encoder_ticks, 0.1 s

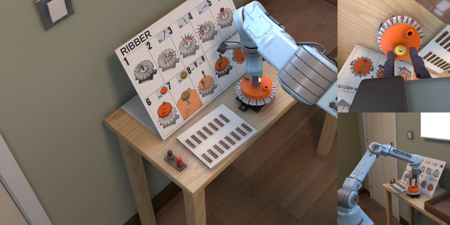R joints -33 51 -59 88 16 82 85, 607 -14 856, -9 -7 -99, -63 77 0, 31. Torso joints 397. Camera 4 796 1887, 51 -40 -77, -69 -72 -8
1672,2630,1382,3052,2230,2983,3016,31,397

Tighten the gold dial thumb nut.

1707,2568,1479,3082,2225,2875,2780,31,397
